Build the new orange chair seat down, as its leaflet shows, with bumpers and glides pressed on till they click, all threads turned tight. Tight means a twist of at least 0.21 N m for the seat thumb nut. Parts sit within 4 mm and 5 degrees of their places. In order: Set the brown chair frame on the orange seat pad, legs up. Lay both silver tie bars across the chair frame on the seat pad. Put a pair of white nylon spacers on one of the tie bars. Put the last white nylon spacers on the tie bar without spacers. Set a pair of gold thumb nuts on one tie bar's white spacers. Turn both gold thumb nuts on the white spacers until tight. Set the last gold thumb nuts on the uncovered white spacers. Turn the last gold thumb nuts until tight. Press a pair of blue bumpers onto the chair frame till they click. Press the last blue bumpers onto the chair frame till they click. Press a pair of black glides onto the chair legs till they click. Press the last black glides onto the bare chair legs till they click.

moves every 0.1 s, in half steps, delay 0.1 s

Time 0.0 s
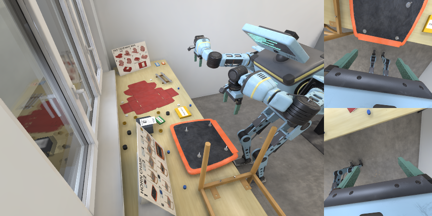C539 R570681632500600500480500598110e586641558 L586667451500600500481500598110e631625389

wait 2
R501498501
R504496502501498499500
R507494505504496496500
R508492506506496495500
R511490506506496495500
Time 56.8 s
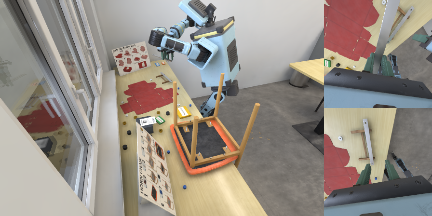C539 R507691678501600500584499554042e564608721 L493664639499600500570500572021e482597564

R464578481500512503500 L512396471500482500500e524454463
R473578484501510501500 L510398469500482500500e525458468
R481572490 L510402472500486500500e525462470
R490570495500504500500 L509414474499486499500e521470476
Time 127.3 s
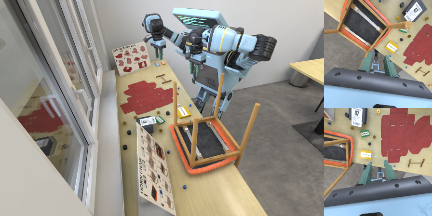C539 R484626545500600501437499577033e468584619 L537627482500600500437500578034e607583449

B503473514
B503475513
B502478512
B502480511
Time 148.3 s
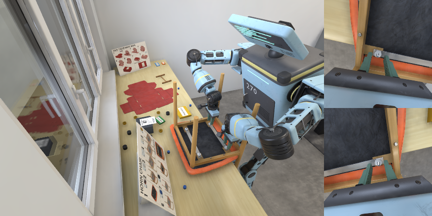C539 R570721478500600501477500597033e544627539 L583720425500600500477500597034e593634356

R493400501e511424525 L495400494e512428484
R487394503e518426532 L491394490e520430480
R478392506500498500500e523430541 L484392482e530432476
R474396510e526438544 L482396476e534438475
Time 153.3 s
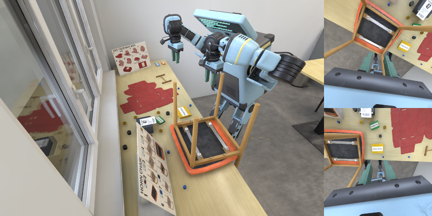C539 R512626527500600500451500587033e508583604 L553626456500600500451500587034e613588410

B505461519
B505461519
B504461519
R500500500 L500500500 B504462518
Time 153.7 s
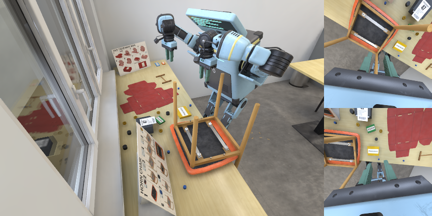C539 R502626535500600500446500584033e494583612 L547626466500600500446500584034e610588424

B504463517
B504464517
B504465517
B504466517
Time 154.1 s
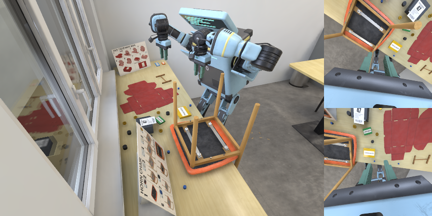C539 R493626542500600500441500581033e481583618 L541626476500600500442500581034e606588437

B504467516
B504469515
B504471515
B503472514
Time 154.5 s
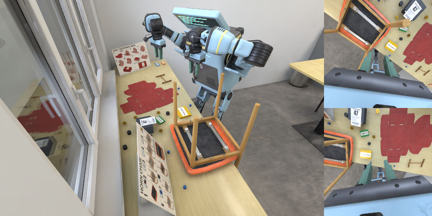C539 R484626548500600500437500578033e468583623 L536626484500600500438500578034e603588449

B503473513
B502475512
B502477511
B502480510
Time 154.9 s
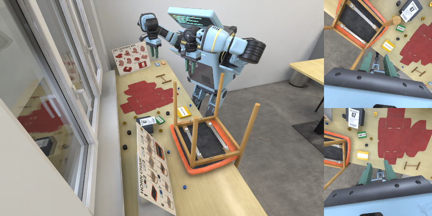C539 R477626552500600500434500575033e458583626 L531626490500600500435500576034e599588458

B502482509
B502484508
B502485507
B501487506
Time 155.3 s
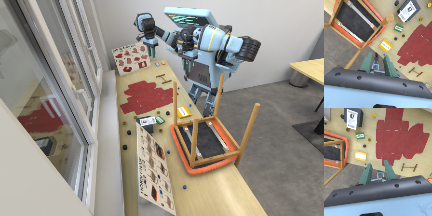C539 R472626555500600500432500573033e451583629 L528626494500600500432500574034e597588464

B501490504
B501493503
B501495503
B500497502
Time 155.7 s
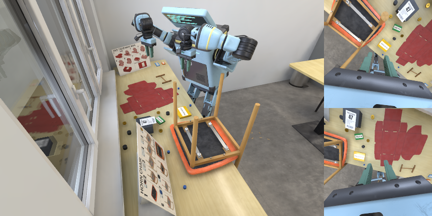C539 R469626557500600500431500572033e447583630 L526626497500600500431500573034e595588467

hold
hold
hold
hold
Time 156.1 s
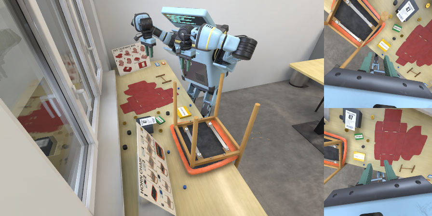C539 R468626557500600500431500572033e446583630 L526626497500600500431500573034e595588468

hold
hold
R500500500
hold
hold
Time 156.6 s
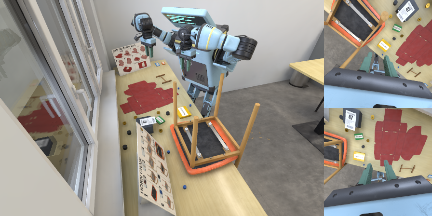C539 R468626556500600500431500572033e446583630 L526626497500600500431500573034e595588468

R491520492500500500516 L488520508500498500516
R478542482 L473542518500496500500
R466566471 L459566526500494500500
R460580464 L451580532500494500500
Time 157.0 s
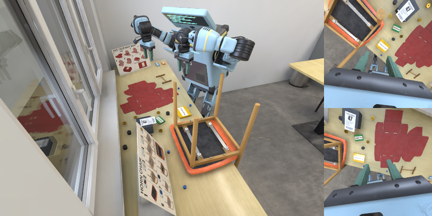C539 R465632554500600500431500572049e445585629 L522632500500600500430500571050e592589468

R457588461e485534471 L448588535500492500500e440520505
R457588461 L447588536500492500500e436520509
R457588461 L448588538501492501500e433526511
R457592461500502500500 L447590539500492503500
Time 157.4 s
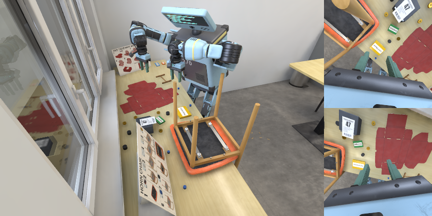C539 R456651545500600500431500572049e441593622 L510651507501600500426501567050e579594469

R457590461e492542461 L447588536499492501500
R456586459e497534463 L447586536500492500500
R457590461499500501500 L447590536501492501500
R458598462 L447596536501492501500
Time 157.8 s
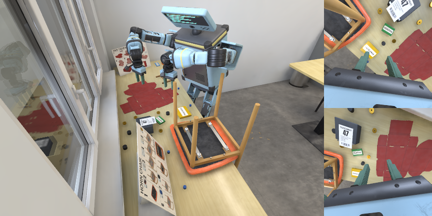C539 R447671536500600500431500573049e439602614 L499671515501600500422501562050e564600473

R456586459 L444586536500494503500
R454588460 L447588536500494500500
R457590461e509554452 L448590538500492500500
R457590461e515554447 L447590536500492503500
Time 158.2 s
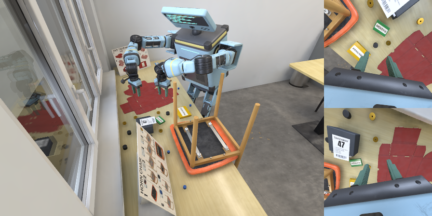C539 R437691527501600500431500573049e439615604 L487691523501600500419501558050e549613480

R461588462499502501500 L451590532500492503500
R467588468 L457588527499494501500
R476586479 L470588521500496500500e468556539
R484578485 L482582513e478548530
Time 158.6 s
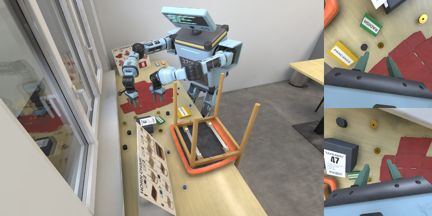C539 R430711520501600500432500573049e443628593 L477710530501600500416501554050e538626490

R493562493 L490564506500498503500
R497544497 L496544501
R497520500 L499522499
L500508500500500500500
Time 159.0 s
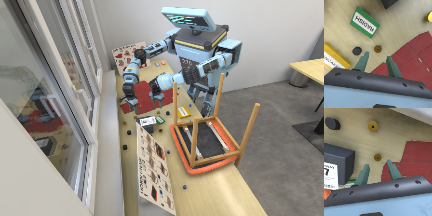C539 R428723519500600500432500573049e446638588 L475723531500600500415500553050e535635494

R501500499
hold
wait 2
R501516501 L500522500
R503534503 L501546499
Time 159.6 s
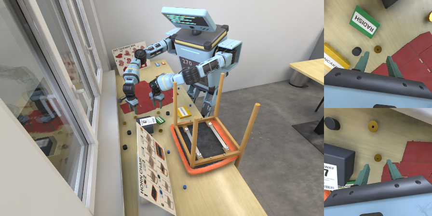C539 R428723519500600500432500573049e446639588 L475723531500600500415500553050e535636495

R504546502 L503556500
R503544500501500501500 L500552500
R503542500e516522485 L500546500
R501538501 L500534500
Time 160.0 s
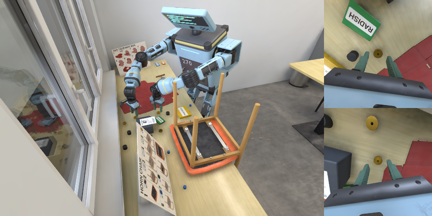C539 R429731519500600500432500573049e448644587 L475734531500600500415500553050e534644497

R499530501 L500518500
R500526500
R499512499
R500504500
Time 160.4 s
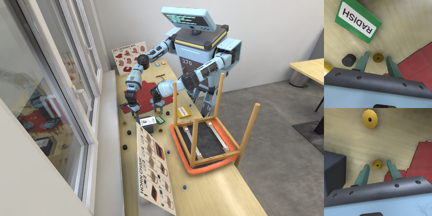C539 R429739519500600500432500573049e451649584 L475739531500600500415500553050e534647499

hold
hold
R501502501500500500460 L500502500500500500460
R501504501500500500460 L497504500500500500460
R500504500500500500460 L497502500499500499460
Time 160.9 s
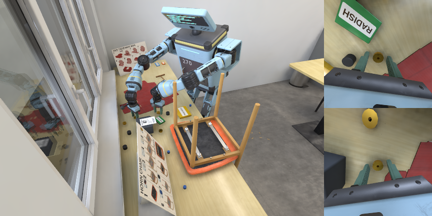C539 R429739519500600500432500573042e452649584 L475739531500600500415500553044e534647498

R499502499500500500472 L500500500499500499470
L500500500500500500500
hold
hold
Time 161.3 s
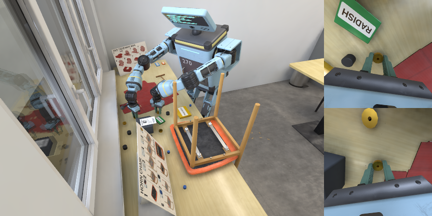C539 R429740519500600500432500573027e452650584 L475739531500600499415501553027e534647499

R500480500 L500478500e498478494
R500458500 L500454500
R500438500 L499438499
R503434500 L501434501
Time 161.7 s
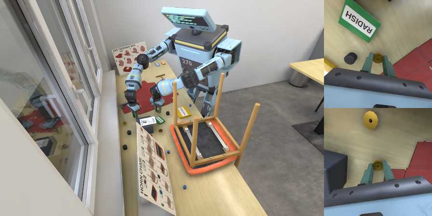C539 R429735519499600500432500573027e450646586 L475734531500600499415500553027e534643498

R500424500e481446514 L500420500
R500416500e484442515 L499412499
R500406500e485442516 L499404499
R500402500e486442518 L500398500e509436486
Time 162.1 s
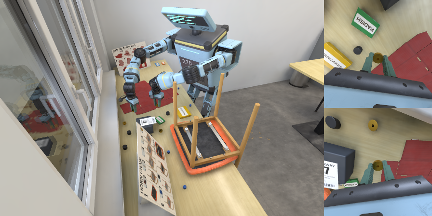C539 R429719519499600500432499573027e445635589 L475717531500600499415500553027e535633494

R500400500e490442516 L500396500e509436489
R501398501e495444515 L501396499e512438492
R504398502e498446515 L504396496e516442491
R507400505e498446515 L509398492501502499500e522444489
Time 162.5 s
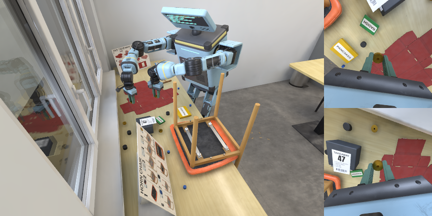C539 R429697519499600500432499573027e443622593 L475695531500600499415500553027e537619491

R513402512e497446524 L521402484501504499500e528446480
R520404520499500499500e495446531 L531404478500504500500e538446474
R531408529e496446538 L544412469500506500500e547450466
R540414536e496448544 L552420462500508500500
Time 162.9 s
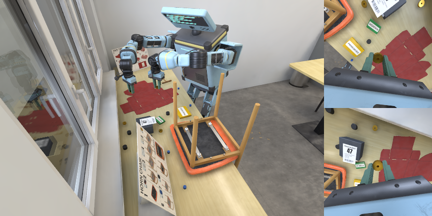C539 R432675522500600500432500573027e442611598 L479673528500600500416500555027e544607487

R548424543e496456546 L561430457501508499500
R552430547e497460551 L567434455500510497500
R556432552501498499500e500460551 L568436453500510500500
R556434554e503460548 L568438453500510500500
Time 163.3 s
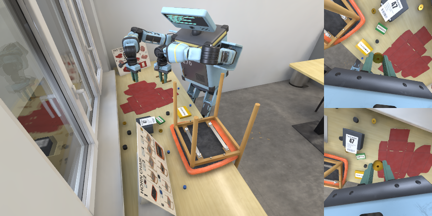C539 R442658531499600499432500573027e441600609 L492657519500600500420500560027e558598478

R558434553e505462549 L570438452500510497500e542488481
R556434552e508464546 L568436450499510499500e575480471
R555438553e509470543 L570442449500510500500e581480474
R556432552e512468540 L570438452500510500500e578484479
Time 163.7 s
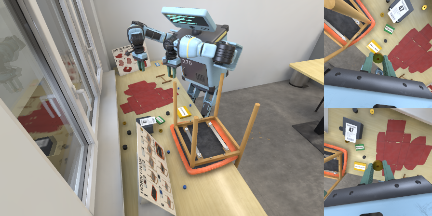C539 R454644543500600500431500572027e442592620 L507643509500600500425500566027e574594471

R554438549e513470536 L565442456501508499500e568492483
R548446543e512474532 L558446460501508499500e562494488
R536460532e510482523 L543460467e546494494
R524474521e506488516 L527474479499504499500
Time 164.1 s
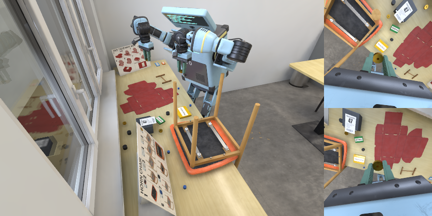C539 R465630554500600500431500572027e445585628 L522630499499600501430499571027e590591467

R511488512 L512488489
hold
hold
hold
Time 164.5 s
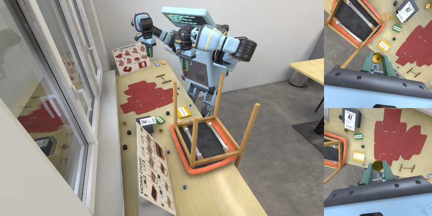C539 R468627557500600500431500573027e446583630 L526626497500600500431500572027e594590467

hold
B500501499
B500503498
B499506497
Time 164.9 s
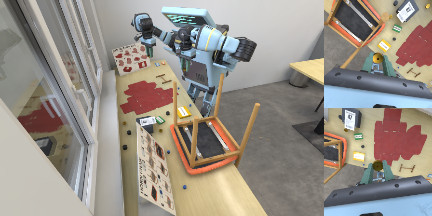C539 R468627557500600500431500573027e446583630 L525626497500600500431500572027e594590467

B499508496
B499510495
B499513494
B499515492
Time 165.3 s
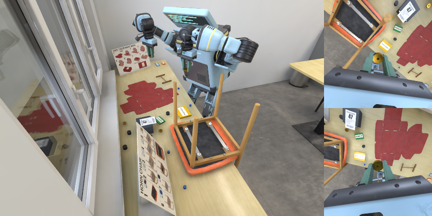C539 R471627556500600500432500574027e449583629 L527626495500600500432500573027e595590465

B499517491
B498519490
B498521489
B498523488
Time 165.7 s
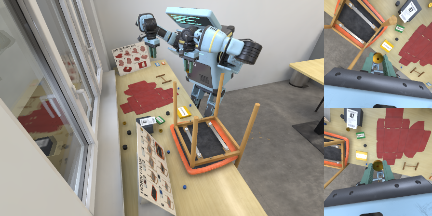C539 R476627553500600500434500575027e455583628 L530627490500600500434500575027e597590459

B498525487
B498526486
L501500499 B498528485
B497530484
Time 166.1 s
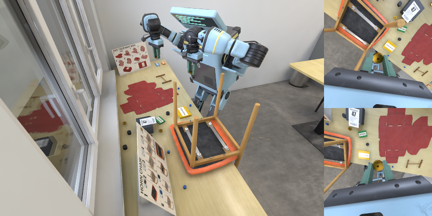C539 R482627549500600500437500578027e465584625 L534627485500600500437500578027e600590451

B497531484
R501498499 B497533483
B497534482
B497535481
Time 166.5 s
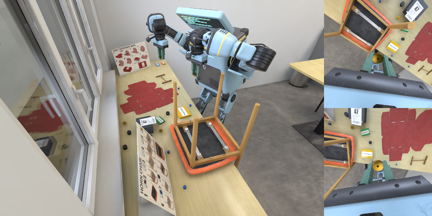C539 R491627544500600500442500581027e477583621 L539626477500600500441500581027e603590440

B497536481
B497538481
B497538480
B497539479
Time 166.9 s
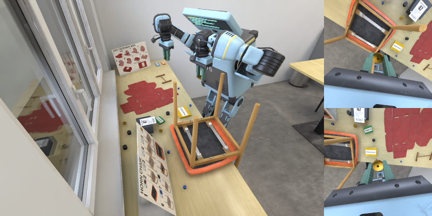C539 R500627538500600500446500584027e490583615 L544626468500600500446500584027e606590428

B497539479
B497540479
B497540479
B497540479
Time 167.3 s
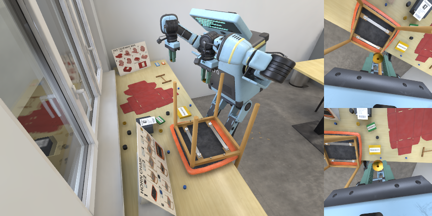C539 R509627531500600500452500588027e504583608 L549626458500600500452500588027e608590414

B497540479
B497540479
B497540479
B497540480
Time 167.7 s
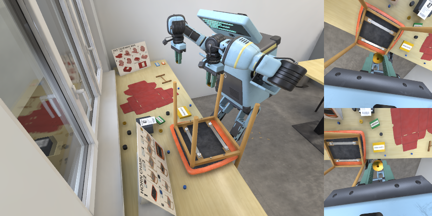C539 R518627523500600500458500591027e518583600 L553626447500600500457500591027e609590399

B497539480
B497538480
B497537480
B497536481
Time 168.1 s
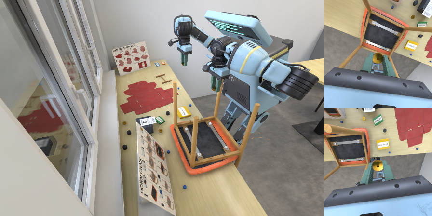C539 R527627514500600500463500593027e532583592 L557627437500600500463500593027e610590385

B497535481
B497534482
B497533483
B498532484
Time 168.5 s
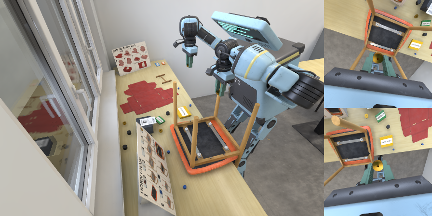C539 R534627506500600500469500595027e543583583 L559627427500600500468500595027e609590373

B498530484
B498528485
B497527486
B498525487
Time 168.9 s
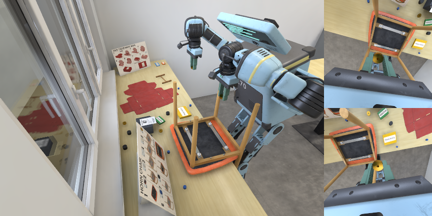C539 R539627499500600500473500596027e552583575 L561627419500600500473500596027e608590362

B498523488
B498521489
B498519490
B499517491
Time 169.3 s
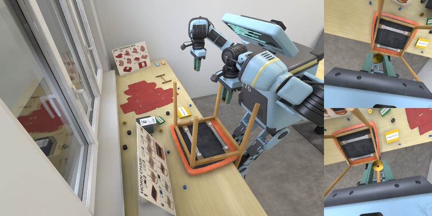C539 R543627493500600500477500597027e559583569 L562627413500600500476500597027e607590354

B499515492
B499513493
B499510494
B499508496
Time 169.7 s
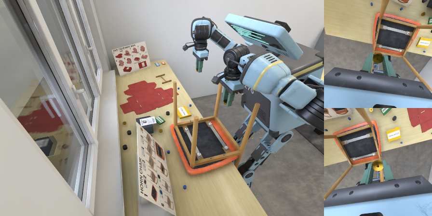C539 R545627490500600500479500598027e564583565 L563627409500600500479500598027e606590348

B499506497
B499504498
hold
hold
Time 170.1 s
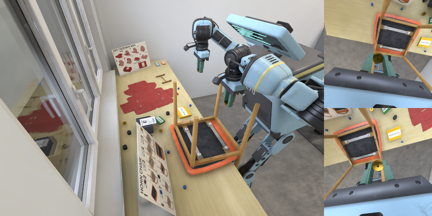C539 R546627489500600500480500598027e566583563 L563627407500600500480500598027e606590346

hold
R497510497500492500500 L499512501500496500500
R495522494500482500500 L496526501500490500500
R491534490500474500500 L493540501500486500500
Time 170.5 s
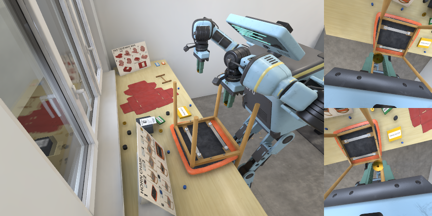C539 R546628488500600500476500597027e565584563 L563628408500600500477500597027e606591346

R489540488500468500500 L490548501500482500500
R489544488500464500500 L489558502500478500500
R488546489500462500500 L489562502500476500500
R488546489500462500500 L489564502500476500500e490518498
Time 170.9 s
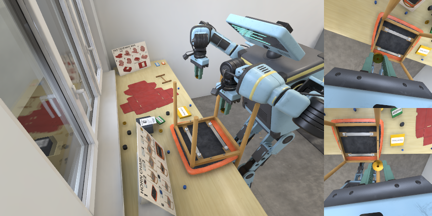C539 R544637486500600500452500588027e561589561 L561640408500600500463500593027e604594345

R488546487500462500500 L489564502500476500500e490514498
R488546487500464500500e484520488 L487566503500474500500
R488546487500464500500e485520489 L487566503500474500500
R488544487499462501500e486518491 L487560503501476501500
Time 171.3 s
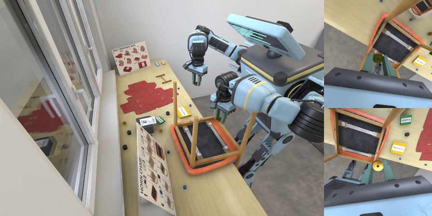C539 R541647483500600500430500571027e557594559 L558654409501600500446501584027e602599345

R489548488500462500500e484528490 L489562502500476500500e492518497
R489542488499464501500e485526489 L487554503499476501500e484522506
R488546489500464500500 L487556503500476500500e483530505
R487548488500464500500 L487556503500476500500e484524506
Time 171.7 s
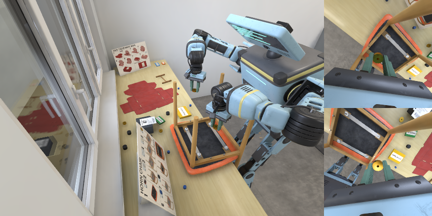C539 R539657480500600500412500548027e554600557 L555667409501600500432501573027e598603346

R488546487500462500500 L486552502500476500500
R489544488501462501500 L484548503500474500500
R489544488500464500500 L484546503500474500500
R488546487499464501500 L486544505501476501500
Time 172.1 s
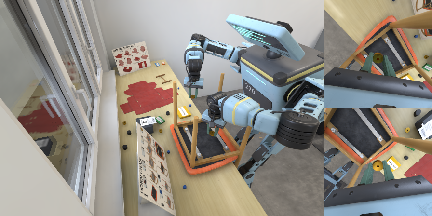C539 R536667477500600501402500521027e551606554 L552679410501600500419501558027e595609348

R487546488499462501500 L484542503500476503500
R489546488500462500500e491522487 L483540505500476500500
R488546487500464500500e491520484 L483538505500476500500
R487546488500464500500e491524484 L483536505500474500500
